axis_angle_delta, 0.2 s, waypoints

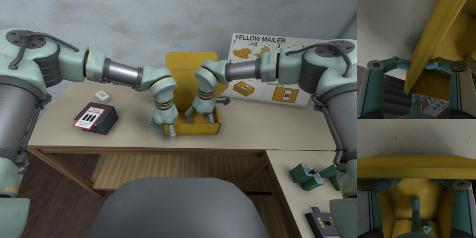R 540 -102 15, 3 -1 -100, -88 48 -3, 66, tips 0 -41 143, 35 21 143, -36 19 143. L 480 46 25, 5 -2 -100, 83 -56 5, 30, tips 0 25 135, 20 -10 134, -18 -11 133. Base. Head 0 48. Camera 101 0 515, 67 0 -74, 0 -100 0

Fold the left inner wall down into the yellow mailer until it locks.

right position: -0.1 0.0 -1.6; rotation: 0.22 -0.94 -0.24 1.3; gripper: 7.0; thumb: 0.0 0.0 0.0; index: 0.1 1.2 0.4; middle: 0.1 -0.2 0.1
left position: -0.1 0.3 -0.4; rotation: 0.30 -0.94 -0.14 1.8; gripper: 1.1; thumb: 0.0 -1.0 -0.9; index: -1.3 0.6 -1.0; middle: 1.0 0.6 -1.0
base: 0.0 0.0 0.0
head: -0.1 0.0
